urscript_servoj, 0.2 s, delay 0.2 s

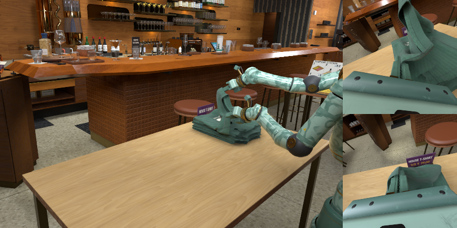R joints 66 -16 -25 39 5 -55 47, 755 10 258, 84 11 -54, 9 -99 -7, 2. L joints 25 10 -29 90 3 -43 9, 630 106 155, 92 -21 -34, -35 -81 -47, 3. Torso joints 387. Base. Camera -169 1308 597, 69 -66 -30, -69 -72 3
servoj([1.1558, -0.2805, -0.4287, 0.6750, 0.0876, -0.9528, 0.8220]) # right
rq_move(249) # right
servoj([0.4443, 0.1711, -0.5028, 1.5706, 0.0521, -0.7468, 0.1497]) # left
rq_move(249) # left
set_torso([0.387])
set_base([0.000, 0.000, 0.0000])

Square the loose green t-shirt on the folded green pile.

servoj([0.9941, -0.2460, -0.4205, 0.9157, 0.0880, -1.0201, 0.8368]) # right
rq_move(255) # right
servoj([0.4424, 0.1807, -0.4991, 1.5724, 0.0668, -0.7372, 0.1517]) # left
rq_move(251) # left
